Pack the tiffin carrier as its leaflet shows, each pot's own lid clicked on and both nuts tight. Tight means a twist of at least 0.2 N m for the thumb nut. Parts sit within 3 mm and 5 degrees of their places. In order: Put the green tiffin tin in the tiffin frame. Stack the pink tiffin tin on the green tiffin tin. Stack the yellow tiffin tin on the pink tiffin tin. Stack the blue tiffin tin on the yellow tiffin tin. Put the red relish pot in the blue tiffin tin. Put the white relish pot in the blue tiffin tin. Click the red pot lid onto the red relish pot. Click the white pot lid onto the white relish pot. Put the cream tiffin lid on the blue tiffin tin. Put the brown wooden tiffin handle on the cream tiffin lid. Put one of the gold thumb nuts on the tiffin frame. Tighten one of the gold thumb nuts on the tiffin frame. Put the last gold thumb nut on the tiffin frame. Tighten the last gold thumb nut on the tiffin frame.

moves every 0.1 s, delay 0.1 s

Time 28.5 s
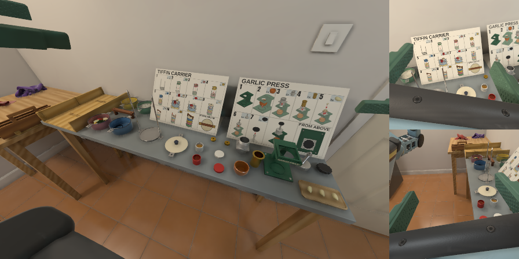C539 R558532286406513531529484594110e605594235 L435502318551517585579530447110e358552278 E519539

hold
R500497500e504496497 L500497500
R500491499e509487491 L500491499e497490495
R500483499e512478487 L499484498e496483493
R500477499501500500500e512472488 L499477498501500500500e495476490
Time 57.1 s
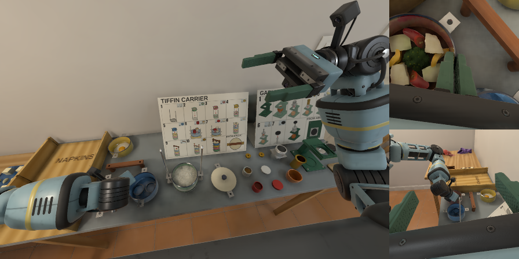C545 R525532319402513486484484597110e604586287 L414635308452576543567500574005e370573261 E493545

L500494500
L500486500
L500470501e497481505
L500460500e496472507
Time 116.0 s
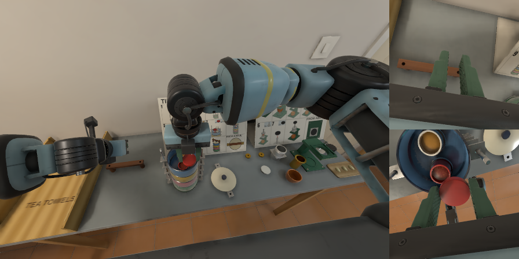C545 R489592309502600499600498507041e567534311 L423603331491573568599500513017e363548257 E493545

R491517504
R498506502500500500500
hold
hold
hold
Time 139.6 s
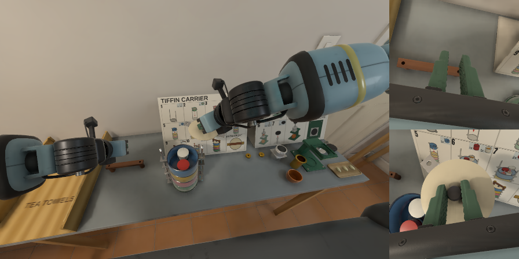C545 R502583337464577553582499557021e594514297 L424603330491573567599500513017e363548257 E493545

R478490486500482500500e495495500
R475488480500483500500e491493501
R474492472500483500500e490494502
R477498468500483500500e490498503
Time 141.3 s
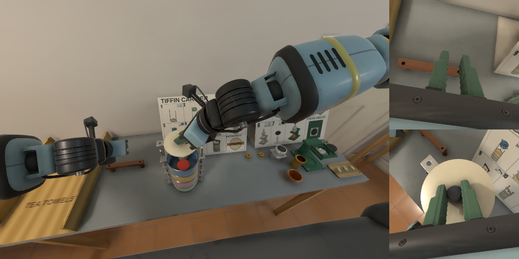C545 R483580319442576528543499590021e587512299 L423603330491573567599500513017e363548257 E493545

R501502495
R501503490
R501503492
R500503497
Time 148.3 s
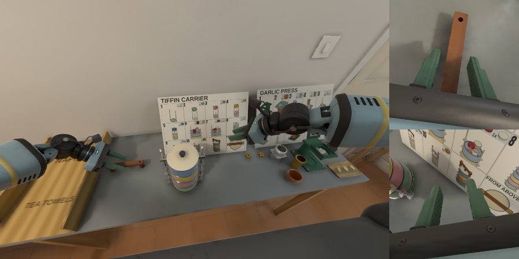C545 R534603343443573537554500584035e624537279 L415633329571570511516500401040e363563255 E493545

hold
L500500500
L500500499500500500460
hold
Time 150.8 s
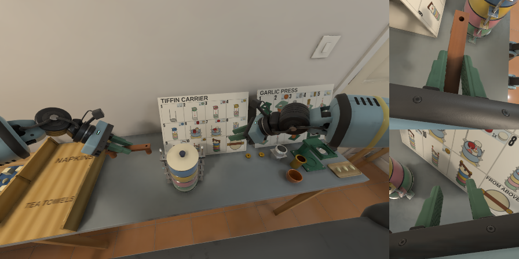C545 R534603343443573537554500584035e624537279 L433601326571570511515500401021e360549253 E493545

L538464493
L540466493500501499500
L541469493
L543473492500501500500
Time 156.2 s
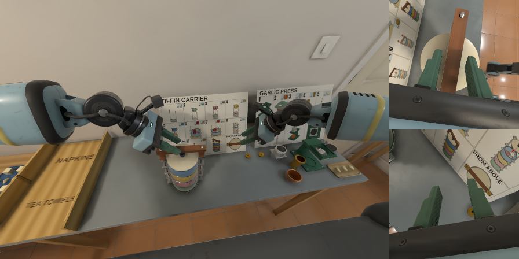C545 R547610344453585524537495593038e624538279 L481585316568573507510500401034e377532273 E493545

R528514502497489486500 L455495496500500498503e471507468
R529513503497489486500 L458511495500500497500
R528512503497488486500 L465524496500501497504
R529516502497488486500 L477538497500501498500
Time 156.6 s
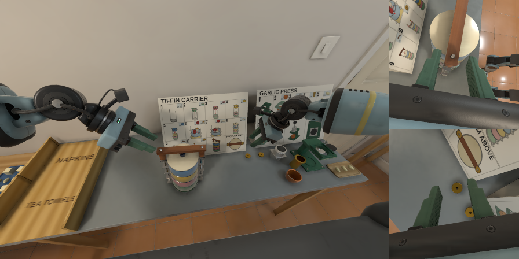C545 R561617345470595511516493598038e622538282 L462580314570571508510501401037e365535260 E493545

R529514504498489487503e496508506 L490544500500501497500
R529513503497489487500e496509506 L499548500500501497500
R527515503497489487500 L503549500500500497500
R521521503498491489500 L505548500e505522507
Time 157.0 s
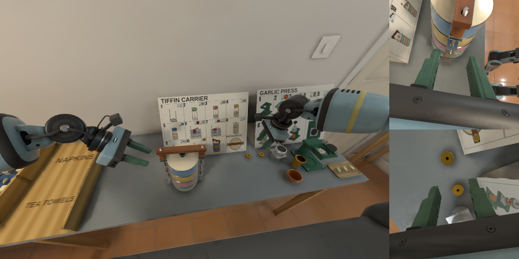C545 R573622346489599503497497600041e620540284 L455598313573568506509500400039e362546256 E493545

R515527501499494493500 L507549500500500498503e508522510
R508518501500497497500 L508548501500500497500e509525510
L508544501
L505527501
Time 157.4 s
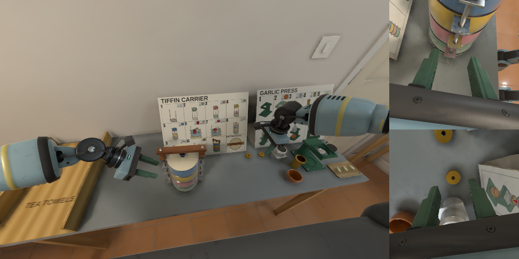C545 R580631346499600500487500599041e617543287 L458617313575565506509500400042e365557260 E493545

R500499500 L501509500501500500500
hold
hold
hold
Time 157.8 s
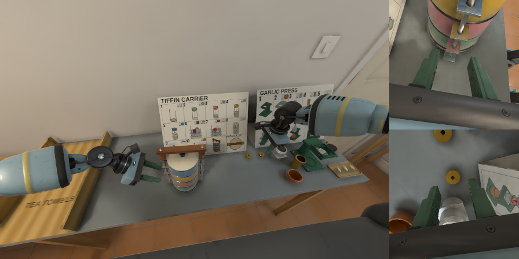C545 R580631346500600500487500599041e617542287 L459627313576564507509500400042e367561261 E493545

hold
R500517499500500499500e499510501 L505504501
R501532498500501499500e497518503 L509508501
R501533498500501499500e496517504 L511510502500499500500
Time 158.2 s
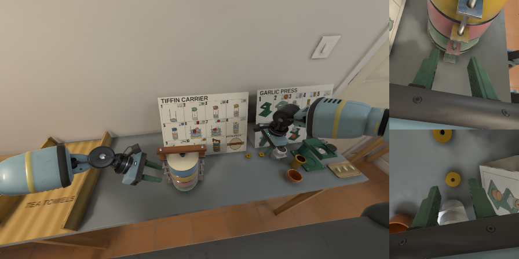C545 R581636346500600500487500599041e617544288 L461628314576564507509500400042e367561262 E493545

R500522500 L511510502
R499512499 L511511501
L509509501
L506505500
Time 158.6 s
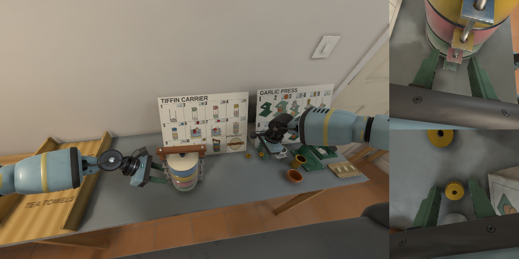C545 R581644346501600501488500599041e615550289 L466632315576564508510500400042e371563266 E493545

hold
R500500500
R500500500500500500460 L500500501500499500460
L500500501500499500460
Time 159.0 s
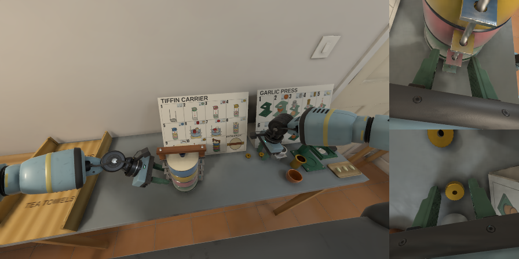C545 R581644346501600501488500599041e615550289 L466633315576564508510500400042e372564266 E493545

L500500500500500500462
hold
hold
hold
R500494500
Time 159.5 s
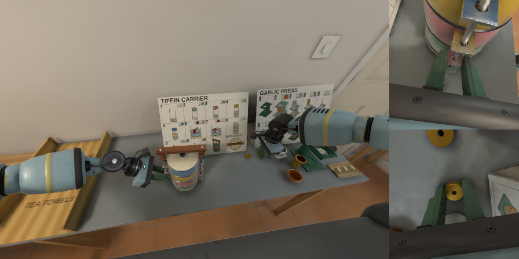C545 R581644346501600501488500599023e615550289 L466633315576564508510500401022e372564267 E493545

R500486500
R500470500
R500461500
R500472500
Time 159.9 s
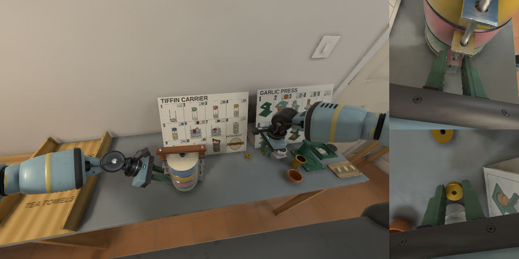C545 R581635346501600501488499599023e617547288 L466633315576564508510500401022e372564266 E493545

hold
hold
hold
R487490495500492500500
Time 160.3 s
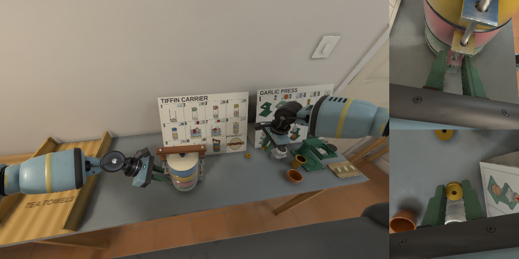C545 R581631346501600500488500599023e619544286 L466633315576564508510500401022e372564266 E493545

R473481490500484500500
R468476489500481500500e495486504
R468478488500481500500
R468477488500481500500
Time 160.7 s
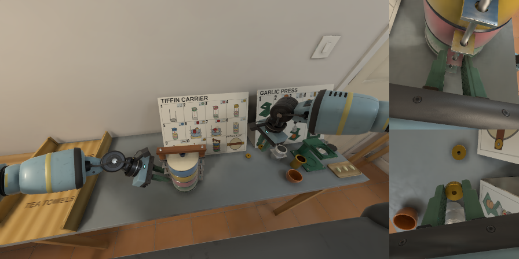C545 R570623342501600501466499594023e618541287 L467633315576564508510500401022e372564266 E493545

R469477488499481500500
R469478488499482500500
R469478488500482500500
R469478488500481500500
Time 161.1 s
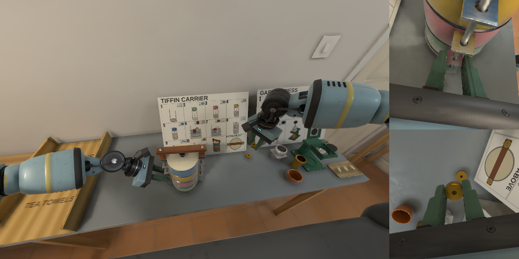C545 R556613337501600501441500581023e614536290 L466633315576564508510500401022e372564266 E493545

R469478489500482500500e486487509
R468478489499482500500e484486510
R469477489499481500500e482485510
R469478488500481500500
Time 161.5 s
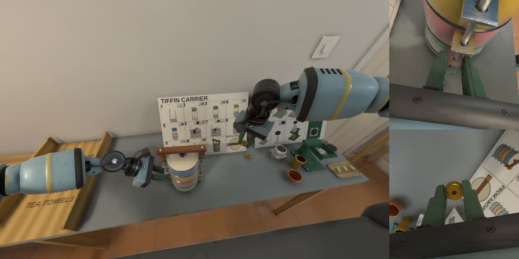C545 R543603332501600500421500561023e608531294 L466633315576564508510500401022e372564266 E493545

R469477488500482500500
R469478488499482500500
R469478489500481500500
R470478489500481500500
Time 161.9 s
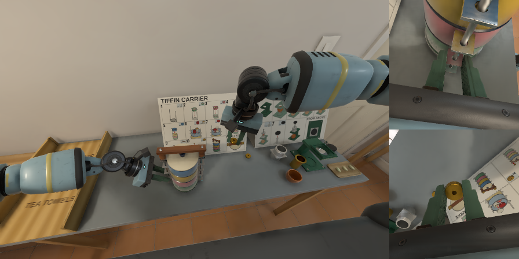C545 R529593327500600500407500537023e600526298 L466633315576564508510500401022e372564267 E493545

R469478488500482500500
R469478488500482500500e476487507
R469478489499481501500e475487506
R469478489499481501500e474487505
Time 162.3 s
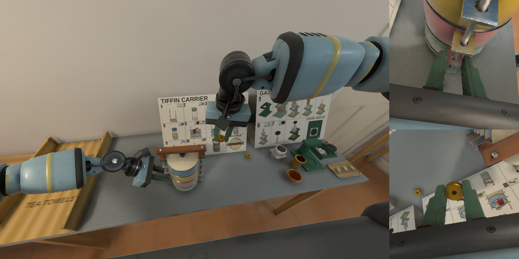C545 R517585323501600501401500513023e590521301 L466634315576564508510500401022e372564267 E493545

R470480489500482500500
R473487490500485500500
R478497492500484500500
R489502496500472500500
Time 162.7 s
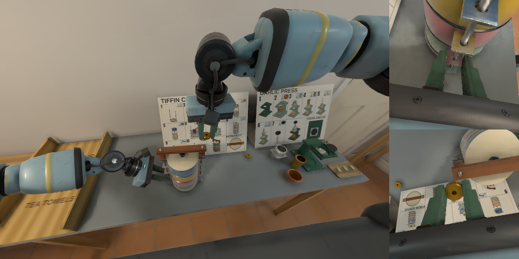C545 R503577317500600500401500483023e580517303 L467633315576564508510500401022e372564267 E493545

R497501499500457500500e498509504
R500500500500451501500
R500500500500453500500e501506502
R500500500501471500500
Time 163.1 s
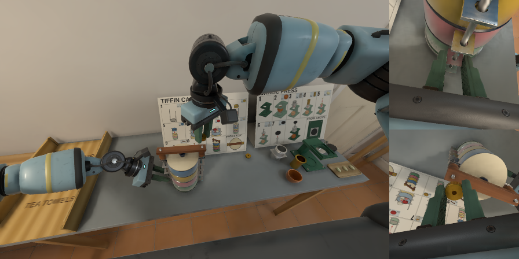C545 R501577317499600499430499429023e577520305 L466633315576564508510500401022e372564266 E493545

R499500500501489500500
hold
hold
R501507500
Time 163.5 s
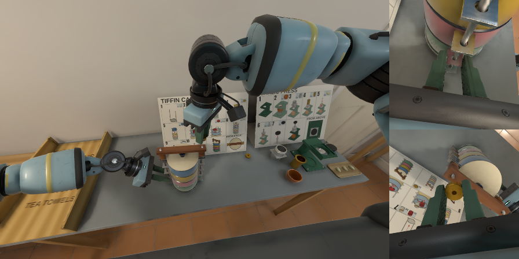C545 R501577317500600500444500417023e577521306 L466633315576564508510500401022e372564267 E493545

R502515499
R502518499
R501515500
R500510500
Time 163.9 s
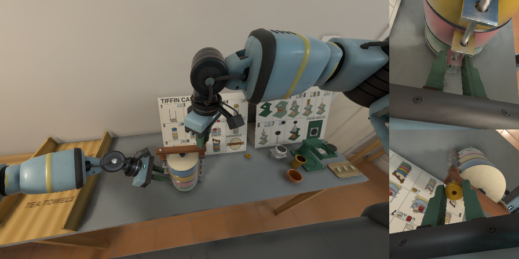C545 R501583317500600500444500417023e578524306 L466633315576564508510500401022e372564266 E493545

R500505500
R500504500
R500505500
R500504500
